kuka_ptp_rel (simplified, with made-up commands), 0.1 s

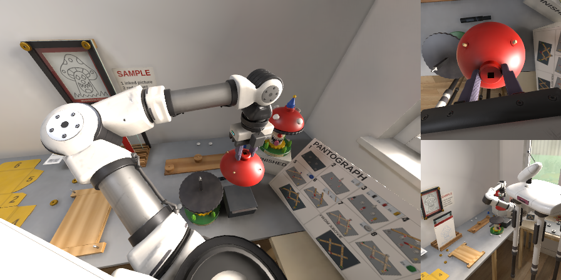R joints -73 112 67 126 59 94 -95, 577 12 1068, 0 1 -100, 59 -81 0, 39. Torso joints 619. Base. Head 18 43. Camera 249 26 1416, 70 23 -68, 31 -95 0

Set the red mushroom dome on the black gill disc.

PTP_REL {A1 -2.27, A2 -0.11, A3 -2.88, A4 2.13, A5 -2.09, A6 0.58, A7 -0.74}
GRIP(29.3)
